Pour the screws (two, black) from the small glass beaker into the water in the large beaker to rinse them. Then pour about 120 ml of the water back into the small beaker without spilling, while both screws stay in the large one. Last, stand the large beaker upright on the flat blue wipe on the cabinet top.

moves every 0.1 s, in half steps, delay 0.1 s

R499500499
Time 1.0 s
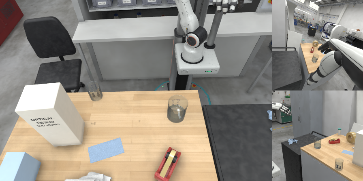C552 R602609444506591458438471428136t521485675i530648677m506649678r482650673l460647646e556628552

R497504491500502500500t500506501i500494501m500494500r500494500l500496502
R495510483500506497500t500511501i500489501m500488500r500488500l500492504
R493520470499514496500t500506502i500497501m500497500r500493500l500495503
R489530457497520494500t500514502i500494501m500496500r500495500l500496502
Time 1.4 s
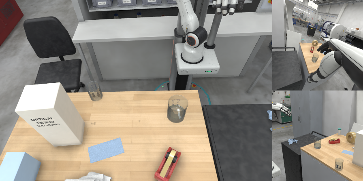C552 R601611441506590457433472431126t521493677i530641678m506641678r482640673l460640649e559627553

R485540442494524491500t500501500i500498500m500500499l500503499
R481548429493530490500t500508501i500495500m500496500l500499500
R473552426493532490500t500517501i500492501m500493500l500498501
R461554423493534490500t500496499i500502499m500499500l501500500
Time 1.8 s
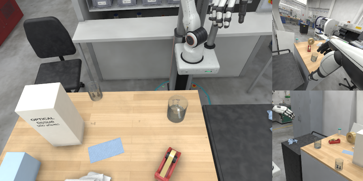C552 R598621426504589454419476447108t521506679i530634679m506637678r482638673l460639650e569623554

R449554427492536491500t500502499i500498500m500497500l500499501
R440552433489536491500t500488498i500504499m500502501
R434550438489536494500m500501500
R427548443489536494500i500503499
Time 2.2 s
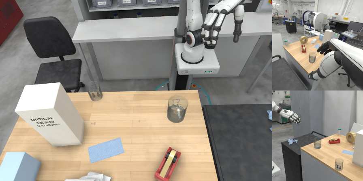C552 R585632411498586449407480470117t521498677i530636679m506637678r482638673l460638650e580619549

R423546444487534496500
R420544447487532496500
R420544452489532497500
R417546458489534497500
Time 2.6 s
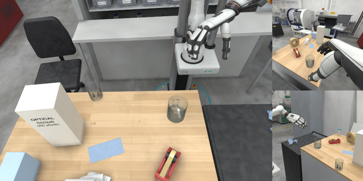C552 R568642399490582444401484495120t521496677i530637678m506637678r482638673l460638651e588616541

R411544464487534498500
R410540471489532500500
R407540479489532500500
R404538485489532500500
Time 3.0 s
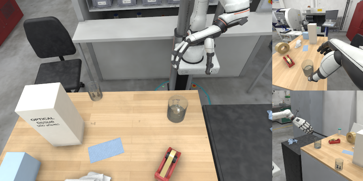C552 R548651392478578441403487519120t521496677i530637678m506637678r482638673l460638651e592614531

R402536495490530501500
R402534500489528503500
R404532505489528503500
R402532506491528503500
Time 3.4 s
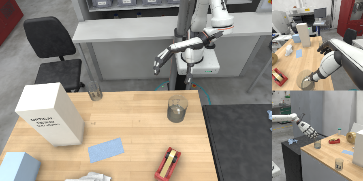C552 R527659391467574441409490540120t521496677i530637678m506637678r482638673l460638651e592613522

R401532507491530503500
R402532506490528504500
R404532510490528504500
R404530516490528504500
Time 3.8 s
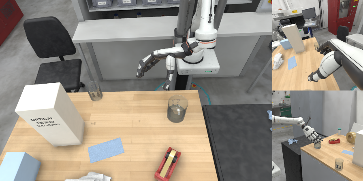C552 R505666392455570444419493558120t521496677i530637678m506637678r482638673l460638651e590614511

R404530521490528504500
R406528527491526506500
R409528533491526506500
R410526537491526506500
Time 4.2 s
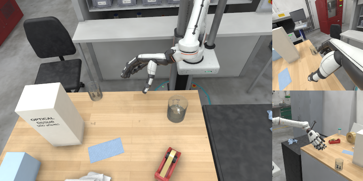C552 R485672397444566449430495571120t521496677i530637678m506637678r482638673l460638651e586615503

R410526543493526507500
R413526546493526507500
R416524546494524506500
R419522546494524506500
